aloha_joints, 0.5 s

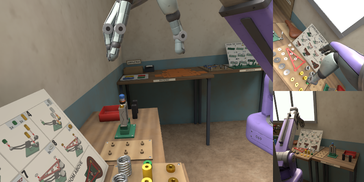R joints -11 131 38 -6 -95 8, 543 87 1171, 0 0 -100, 100 0 0, 93, tips 15 -10 122, 21 103 119, 4 105 123, -13 105 119, -28 101 98. Torso joints 529. Base. Camera 626 365 1181, -20 -94 -26, -97 23 -9
[-0.184, 2.295, 0.038, -0.112, -1.656, 0.138, 1.00, 0.015, -0.010, 0.122, 0.021, 0.103, 0.119, 0.004, 0.105, 0.123, -0.013, 0.105, 0.119, -0.028, 0.101, 0.098, 0.529, 0.000, 0.000, 0.000]

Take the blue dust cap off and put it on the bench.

[-0.184, 2.295, 0.038, -0.111, -1.656, 0.138, 1.00, 0.015, -0.010, 0.122, 0.021, 0.103, 0.119, 0.004, 0.105, 0.123, -0.013, 0.105, 0.119, -0.028, 0.101, 0.098, 0.529, -0.006, 0.000, 0.000]
